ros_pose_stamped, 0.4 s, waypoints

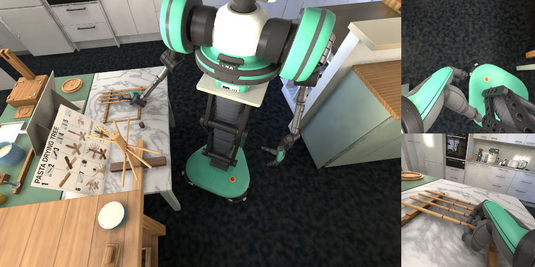R 5 -688 772, 6 -55 -83, -83 -49 26, 0, tips 18 34 106, 19 54 108, 7 44 69, -10 41 61, -21 40 55. L -1 282 657, -5 -69 -72, -48 -62 62, 96, tips 15 12 123, 21 -106 124, 4 -106 125, -13 -107 122, -28 -104 102. Base. Camera 598 134 1718, -48 -24 -85, -40 92 -3
right_pose: {position: {x: 0.0049, y: -0.6883, z: 0.7718}, orientation: {x: 0.847, y: -0.446, z: 0.164, w: 0.239}}
right_gripper: {position: 0.0000}
right_thumb: {thumb_x: 0.0178, thumb_y: 0.0340, thumb_z: 0.1062}
right_index: {index_x: 0.0187, index_y: 0.0542, index_z: 0.1082}
right_middle: {middle_x: 0.0065, middle_y: 0.0438, middle_z: 0.0689}
right_ring: {ring_x: -0.0101, ring_y: 0.0405, ring_z: 0.0612}
right_little: {little_x: -0.0215, little_y: 0.0403, little_z: 0.0555}
left_pose: {position: {x: -0.0009, y: 0.2822, z: 0.6573}, orientation: {x: 0.896, y: -0.241, z: 0.068, w: 0.366}}
left_gripper: {position: 0.0960}
left_thumb: {thumb_x: 0.0151, thumb_y: 0.0120, thumb_z: 0.1231}
left_index: {index_x: 0.0211, index_y: -0.1057, index_z: 0.1242}
left_middle: {middle_x: 0.0040, middle_y: -0.1062, middle_z: 0.1253}
left_ring: {ring_x: -0.0125, ring_y: -0.1069, ring_z: 0.1216}
left_little: {little_x: -0.0281, little_y: -0.1044, little_z: 0.1022}
base: {forward: 0.0000, left: 0.0000, turn_left: 0.000}

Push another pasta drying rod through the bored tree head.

right_pose: {position: {x: -0.0007, y: -0.6801, z: 0.8086}, orientation: {x: 0.845, y: -0.449, z: 0.162, w: 0.239}}
right_gripper: {position: 0.0003}
right_thumb: {thumb_x: 0.0175, thumb_y: 0.0354, thumb_z: 0.1059}
right_index: {index_x: 0.0190, index_y: 0.0516, index_z: 0.1069}
right_middle: {middle_x: 0.0064, middle_y: 0.0437, middle_z: 0.0688}
right_ring: {ring_x: -0.0104, ring_y: 0.0408, ring_z: 0.0608}
right_little: {little_x: -0.0212, little_y: 0.0403, little_z: 0.0554}
left_pose: {position: {x: -0.0009, y: 0.2821, z: 0.6574}, orientation: {x: 0.896, y: -0.241, z: 0.068, w: 0.366}}
left_thumb: {thumb_x: 0.0150, thumb_y: 0.0120, thumb_z: 0.1231}
left_index: {index_x: 0.0211, index_y: -0.1056, index_z: 0.1242}
base: {forward: 0.0000, left: -0.0001, turn_left: 0.000}
